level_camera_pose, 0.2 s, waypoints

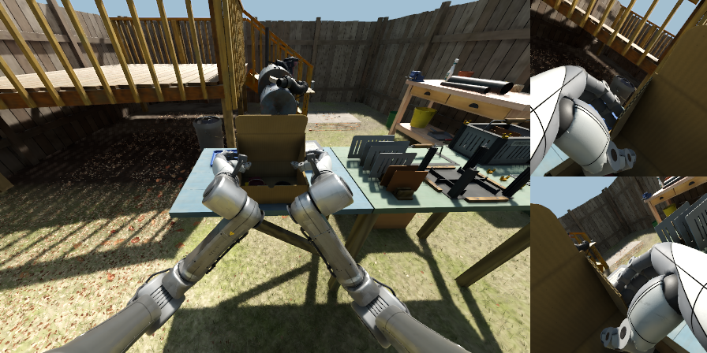R 122 308 528, -53 34 77, 79 -12 60, 44, tips 14 20 134, 24 83 133, 7 78 135, -12 76 131. L -80 309 522, 48 34 81, 83 13 -54, 41, tips 14 -23 134, 24 -82 133, 7 -77 136, -12 -74 131. Base. Head 0 36. Camera 459, 0 58 81, 100 0 0
R530577382447534577579488560044t500500500i500500500m500500500r500500500 L480577381548534581583513446041t500500500i500500500m500500500r500500500 B500500500 E500500

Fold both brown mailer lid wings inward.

R531580379446535577579488560048i501498502m499507500r500506500 L479580378548535581583513445052t499503500i501494501m499491499r500492500 E496501
